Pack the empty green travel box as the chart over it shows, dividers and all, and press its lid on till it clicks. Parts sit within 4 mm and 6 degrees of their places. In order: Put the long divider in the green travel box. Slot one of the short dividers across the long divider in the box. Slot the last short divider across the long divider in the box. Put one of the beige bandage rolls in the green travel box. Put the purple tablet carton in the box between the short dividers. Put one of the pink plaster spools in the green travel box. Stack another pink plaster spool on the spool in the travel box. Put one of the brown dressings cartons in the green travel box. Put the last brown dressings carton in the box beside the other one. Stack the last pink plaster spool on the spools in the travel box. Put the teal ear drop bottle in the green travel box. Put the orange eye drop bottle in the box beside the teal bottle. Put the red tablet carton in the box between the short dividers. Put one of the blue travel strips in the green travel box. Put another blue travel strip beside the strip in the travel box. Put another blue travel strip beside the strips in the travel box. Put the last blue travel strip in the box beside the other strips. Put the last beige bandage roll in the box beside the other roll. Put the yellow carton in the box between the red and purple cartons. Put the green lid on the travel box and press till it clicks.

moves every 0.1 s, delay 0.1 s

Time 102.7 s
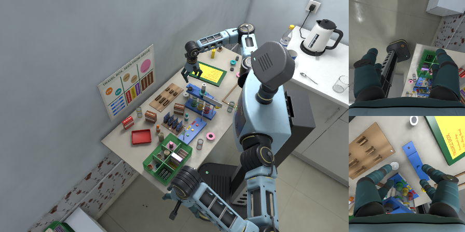C556 R535768501506600502593494535058t519463631i519537631m481537631r481463631e606700515 L509721299500600501412500548112t519566631i519434631m481434631r481566631e567700262

R568519536500506501500
R569516534500506501500
R571514532500506501500
R572512530500506501500e552488463
R574509528500506501500e548490459
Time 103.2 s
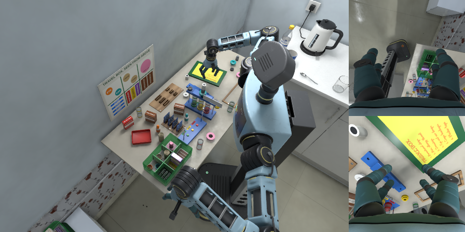C556 R565776516504600501596496527058t519463631i519537631m481537631r481463631e634697503 L509721299500600501412500548112t519566631i519434631m481434631r481566631e567699262

R574508527500507501500e541492459
R575507526499507501500e531483463
R574508524499507501500e518469471
R574509524500507501500e505459481
R570510524500507501500e496461491
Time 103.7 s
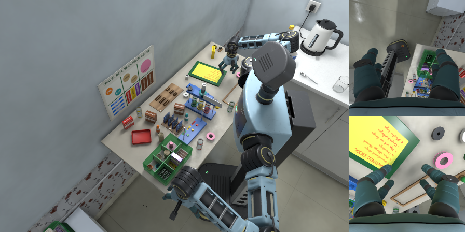C556 R598780527501600500598499517058t519463631i519537631m481537631r481463631e651690486 L509721299500600501412500548112t519566631i519434631m481434631r481566631e567700262

R558511521e490472501
R543513516501504500500e489482506
R524513509e489490509
R510511503e490494509
R502507500e491495508
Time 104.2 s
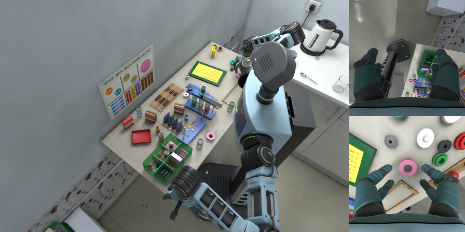C556 R622785535500600500600500510058t519463631i519537631m481537631r481463631e648679485 L509721299500600501412500548112t519566631i519434631m481434631r481566631e567700262

R500504500500500500500e493496506
hold
hold
hold
hold
hold
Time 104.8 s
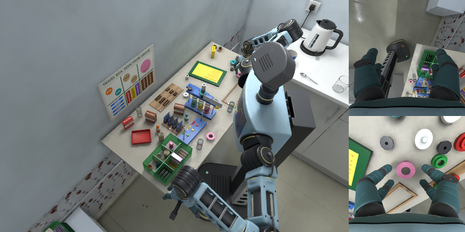C556 R622788535500600500600500510058t519463631i519537631m481537631r481463631e645677487 L509721299500600500412500548112t519566631i519434631m481434631r481566631e567700262

R499500499
R499500498
hold
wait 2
R500502498t500505500i500495500m500495500r500505500
R499505497e493497506
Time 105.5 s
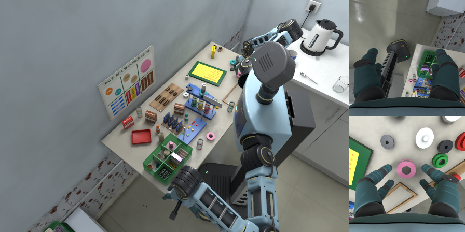C556 R622788534500600500600500510058t519463631i519537631m481537631r481463631e645677487 L509721299500600500412500548112t519566631i519434631m481434631r481566631e567700262

R499512497t500505500i500495500m500495500r500505500e489498511
R499518498t500501500i500499500m500499500r500501500e488502514
R500521499t500507499i500489498m500489498r500511499
R500519500t500502500i500497500m500498500r500503500
R500512499t500507499i500489498m500489498r500510498
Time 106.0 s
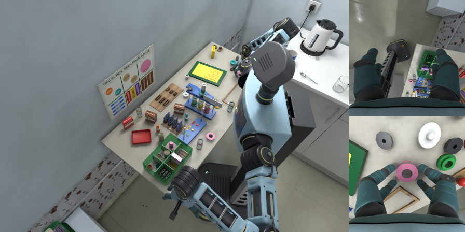C556 R622794533500600500600500510042t519471630i519529630m481528630r481471630e642678492 L509721299500600501412500548112t519566631i519434631m481434631r481566631e567700262

Rt500498501i500502501m500502501r500498501
R500501499m500503501
Ri500505501
hold
Rt500507500i500494500m500494500r500506500
Rt500513500i500488500m500488500r500512500
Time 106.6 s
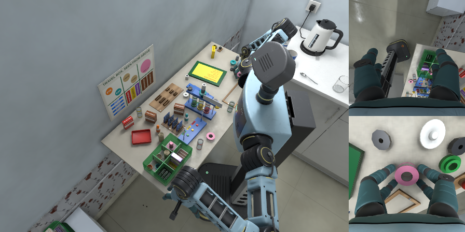C556 R622796533500600500600500510043t519470631i519529631m481529631r481471631e641679493 L509721299500600501412500548112t519566631i519434631m481434631r481566631e567700262

Rt500512500i500488500m500488500r500512500
Rt500504499i500494499m500494499r500506499
Rt499505498i500491497m500491497r500509497
Rt499507496i500488495m500487495r500512495
hold
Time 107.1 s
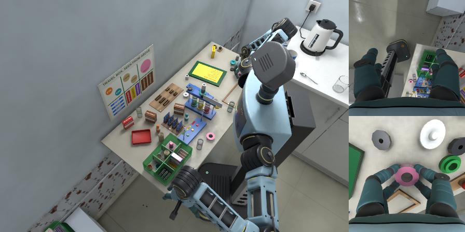C556 R622796533500600500600500510026t519479631i519521631m481521631r481479631e641679493 L509721299500600500412500548112t519566631i519434631m481434631r481566631e567700262

hold
R500498500i500490497m500489496
R500488500
R499478500
R492471498500499500500
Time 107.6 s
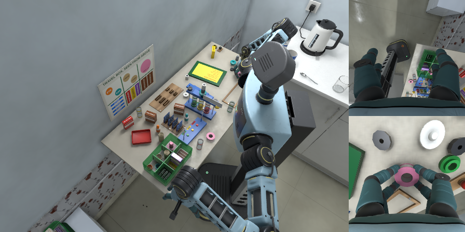C556 R621795533500600500600500510024t519480630i519520630m481520631r481480631e641679493 L509721299500600500412500548112t519566631i519434631m481434631r481566631e567700262

R480472496500498501500
R461477493499495502500e496490498
R443485491498492504500
R431492490498490504500
R426497489498490505500
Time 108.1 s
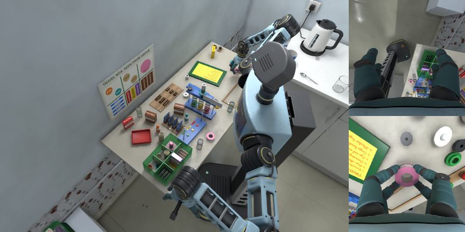C556 R610784532498600500599502515024t519480630i519520630m481520631r481480630e640673491 L509721299500600500412500548112t519566631i519434631m481434631r481566631e567700262

R424501489498490505500
R424503488498490505500e474519527
R425504486498490505500e472523527
R425503485498490505500e470526526
R427501481498490504500e468528524
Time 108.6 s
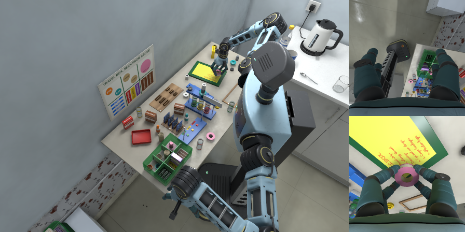C556 R576785528492600496595509530024t519480630i519520630m481520631r481480630e629678502 L509721299500600500412500548112t519566631i519434631m481434631r481566631e567700262

R428498477498490504500
R430494471498489504500
R433490466498489503500
R437486460499489502500t500506499
R441482456499490502500
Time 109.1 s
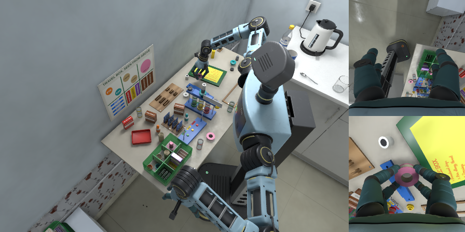C556 R544784518489599491588514545024t519480630i519520630m481520631r481480630e615690512 L509721299500600500412500548112t519566631i519434631m481434631r481566631e567700262

R447478451499490502500
R452474447500490501500
R459471443500491500500
R464468440501491499500
R469468438501492499500
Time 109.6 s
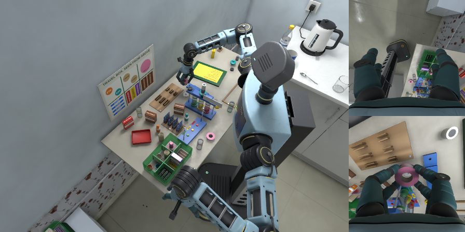C556 R519774497489599488580515558024t519480630i519520630m481520630r481480630e599702515 L509721299500600500412500548112t519566631i519434631m481434631r481566631e567700262

R472468436501492499500e450521492
R475470434502492498500e444518487
R477473431502492498500
R479478429503493497500
R481482427504494497500
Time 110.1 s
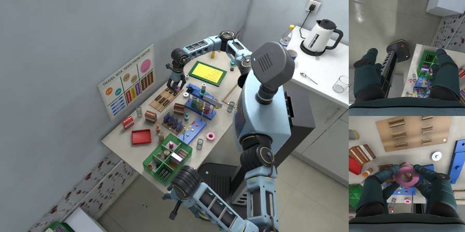C556 R506760468494599490573511567024t519480630i519520630m481520630r481480630e576711512 L509721299500600500412500548112t519566631i519434631m481434631r481566631e567700262

R485488426505494496500
R489494424506494496500
R494502424507495495500
R498509423507496495500e449496441
R502515424508497495500e456493438
